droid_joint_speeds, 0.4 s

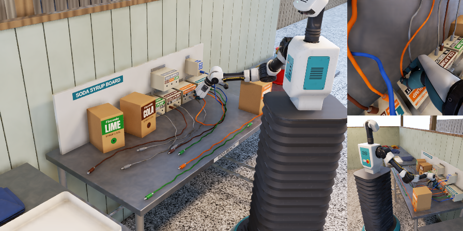R joints 2 48 75 41 -49 -81, 411 -648 58, 23 -74 -63, 55 63 -55, 0, tips 15 37 125, 16 55 126, 6 44 70, -10 40 62, -21 39 56. Torso joints 432. Base. Camera 630 1645 1053, -2 -90 -44, -100 2 1

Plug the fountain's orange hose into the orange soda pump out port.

[0.05, -0.01, -0.06, 0.02, 0.00, -0.06, 1.00, 0.000, 0.000, 0.000, 0.000, 0.000, 0.000, 0.000, 0.000, -0.009, 0.000, 0.002, -0.008, -0.002, 0.000, -0.007, 0.000, 0.000, 0.000, 0.000]
